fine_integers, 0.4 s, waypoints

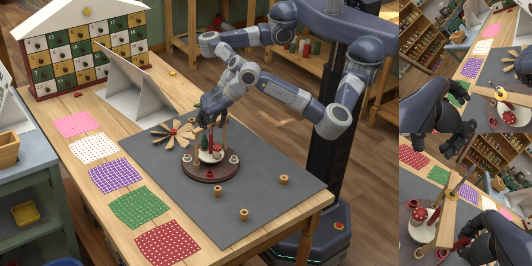R 513 -98 155, 1 0 -100, 98 -21 1, 7, tips 14 34 124, 24 57 126, 6 56 125, -10 43 56, -22 42 51. L 602 37 251, 0 0 -100, -82 57 0, 36, tips 15 -21 125, 23 -72 125, 6 -72 125, -10 -40 66, -22 -39 59. Base. Camera 1349 1079 1166, -44 -67 -60, -83 55 0
51298,-9823,15534,24342,19668,119,726,1421,3400,12445,2398,5659,12628,564,5592,12493,-1011,4254,5598,-2190,4172,5104,60208,3732,25119,14628,-27786,-49,3622,1494,-2069,12472,2328,-7173,12520,580,-7209,12517,-1005,-4036,6584,-2151,-3889,5935,0,0,0

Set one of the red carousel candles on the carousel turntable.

51212,-9834,14420,24386,19702,366,0,1777,5121,11857,2108,4384,12122,546,4997,12200,-1062,4212,5647,-2154,4171,5107,60244,3782,25154,14744,-27714,-56,3619,1508,-2078,12473,2326,-7185,12520,575,-7150,12517,-1009,-4052,6590,-2085,-3900,5852,-2,2,-1
